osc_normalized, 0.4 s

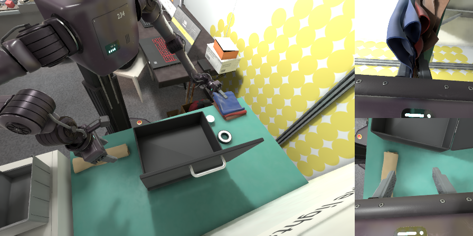R 343 -312 282, 12 32 -94, 94 -34 0, 68. L 531 427 13, 93 -36 -3, -3 2 -100, 11. Base. Camera 655 -407 848, -28 50 -82, 83 56 6

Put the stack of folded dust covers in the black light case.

[0.000, 0.000, 0.000, 0.000, 0.000, 0.000, -0.24, 0.015, -0.003, 0.052, 0.040, 0.056, 0.000, 1.00, 0.000, 0.000, 0.000]
